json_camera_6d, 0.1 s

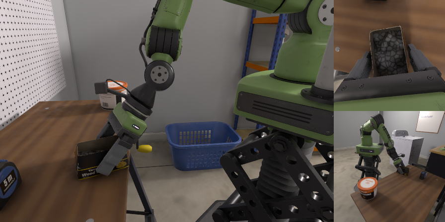R -149 103 451, -59 81 2, -45 -35 82, 82. Camera 294, 2 -92 -38
{"arm": {"position": [-0.149, 0.103, 0.451], "rotation": [-0.672, -0.478, -0.566, -0.448, -0.346, 0.824], "gripper": 0.082}}

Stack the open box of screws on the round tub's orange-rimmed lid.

{"arm": {"position": [-0.148, 0.103, 0.451], "rotation": [-0.667, -0.482, -0.568, -0.448, -0.349, 0.823], "gripper": 0.079}}
